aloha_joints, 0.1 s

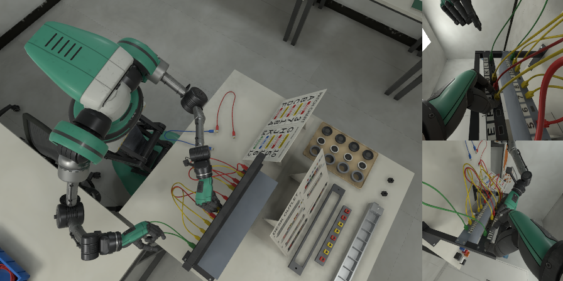R joints 9 47 39 121 90 -82 -89, 459 -379 322, 81 -9 -58, 11 99 0, 16, tips 15 25 125, 15 68 125, 6 44 74, -9 40 66, -21 39 59. L joints 67 0 -51 84 39 -53 -45, 591 -189 287, 75 -18 -63, 8 98 -18, 3, tips 12 -30 125, 18 -51 125, 7 -45 63, -10 -43 56, -22 -42 51. Torso joints 227. Base. Camera 627 -305 1310, -15 32 -93, 91 42 0
[1.173, 0.004, -0.897, 1.473, 0.681, -0.927, -0.779, 0.03, 0.012, -0.030, 0.125, 0.018, -0.051, 0.125, 0.007, -0.045, 0.063, -0.010, -0.043, 0.056, -0.022, -0.042, 0.051, 0.149, 0.826, 0.677, 2.110, 1.574, -1.438, -1.562, 0.16, 0.015, 0.025, 0.125, 0.015, 0.068, 0.125, 0.006, 0.044, 0.074, -0.009, 0.040, 0.066, -0.021, 0.039, 0.059, 0.227, 0.000, 0.000, 0.000]

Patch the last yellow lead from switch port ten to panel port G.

[1.187, -0.009, -0.895, 1.402, 0.725, -0.884, -0.840, 0.00, 0.021, -0.076, 0.103, 0.024, -0.017, 0.102, 0.007, -0.045, 0.063, -0.011, -0.042, 0.056, -0.022, -0.042, 0.051, 0.158, 0.834, 0.658, 2.088, 1.572, -1.430, -1.571, 0.16, 0.015, 0.025, 0.125, 0.015, 0.068, 0.125, 0.006, 0.043, 0.074, -0.009, 0.040, 0.066, -0.021, 0.040, 0.059, 0.227, 0.000, 0.000, 0.000]
